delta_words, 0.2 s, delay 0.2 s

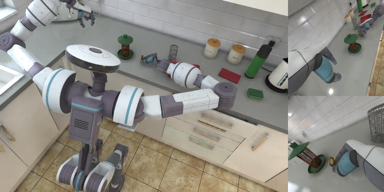R 56 1010 1206, -80 51 31, 41 9 91, 2, tips 22 43 153, 24 74 154, 9 56 79. L -357 813 1336, 1 100 -1, -87 0 -49, 24, tips 21 -28 154, 22 -89 155, 9 -54 93. Camera 1958, 5 76 64, 100 -6 0

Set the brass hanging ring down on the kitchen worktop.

R down 6 tipaway 0 close 1t502518494i503481493m500500500 L right 0 open 1t500500500i500500500m500500500
